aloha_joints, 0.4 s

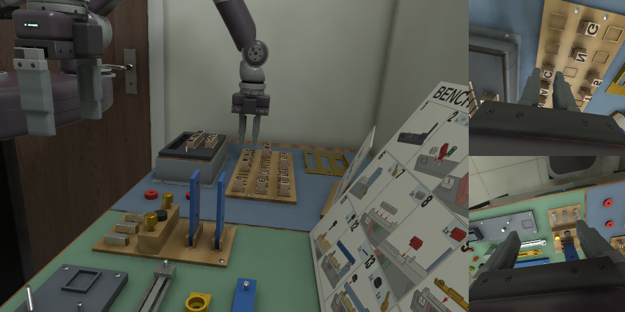R joints 10 -11 23 132 0 35 -10, 281 -225 199, 0 0 -100, -1 100 0, 94. L joints 9 36 24 89 0 32 -98, 473 251 64, -1 -1 -100, 100 1 -1, 24. Torso joints 701. Base. Camera 551 -617 292, -12 95 -30, 99 15 5
[0.151, 0.625, 0.412, 1.558, 0.007, 0.553, -1.716, 0.25, 0.167, -0.185, 0.407, 2.312, 0.001, 0.609, -0.176, 1.00, 0.701, 0.000, 0.000, 0.000]

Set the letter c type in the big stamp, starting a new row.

[0.150, 0.633, 0.414, 1.551, 0.006, 0.542, -1.715, 0.25, 0.166, -0.184, 0.407, 2.311, 0.001, 0.610, -0.175, 1.00, 0.701, 0.000, 0.000, 0.000]
